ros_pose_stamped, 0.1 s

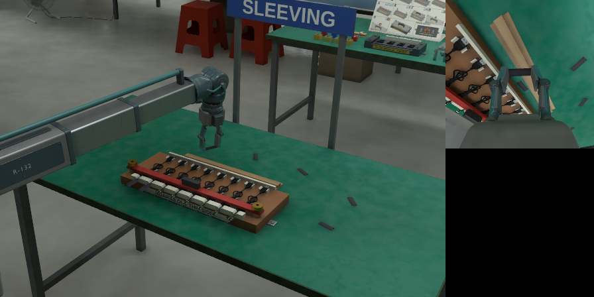R 832 317 83, -1 10 -99, 99 11 0, 44. Base. Camera 186 -1218 903, 37 81 -45, 91 -41 1
pose: {position: {x: 0.8316, y: 0.3166, z: 0.0829}, orientation: {x: -0.665, y: -0.745, z: -0.036, w: 0.038}}
gripper: {position: 0.0436}
base: {forward: 0.0000, left: 0.0000, turn_left: 0.000}

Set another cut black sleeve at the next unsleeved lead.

pose: {position: {x: 0.7534, y: 0.2676, z: 0.0869}, orientation: {x: -0.590, y: -0.806, z: -0.029, w: 0.038}}
gripper: {position: 0.0398}
